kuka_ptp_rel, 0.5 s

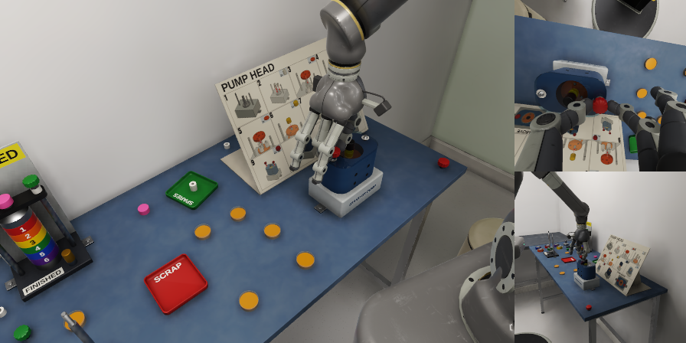R joints 38 27 38 117 -35 51 -113, 526 -33 177, -1 4 -100, -38 93 4, 22, tips 0 -24 175, 30 94 176, 0 21 177, -30 95 176. Torso joints 857. Base. Camera -13 329 703, 70 -23 -68, -37 -92 -7

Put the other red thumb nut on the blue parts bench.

PTP_REL {A1 -0.45, A2 -2.81, A3 1.76, A4 1.21, A5 1.61, A6 1.36, A7 0.00}
GRIP(6.8)
SET_thumb({thumb_x 0.0, thumb_y -1.2, thumb_z 0.1})
SET_middle({middle_x 0.0, middle_y 1.0, middle_z 0.0})
